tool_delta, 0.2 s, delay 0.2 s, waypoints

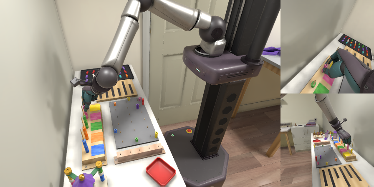R -252 522 616, -30 94 -16, -48 0 88, 1, tips 15 36 125, 16 58 126, 7 45 65, -10 42 58, -22 41 52. Base. Camera 611, -1 59 81, 100 1 0

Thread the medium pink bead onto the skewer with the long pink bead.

R499500503499500502499t501507498i502491496m500500500r500500500l501499501 B500500500
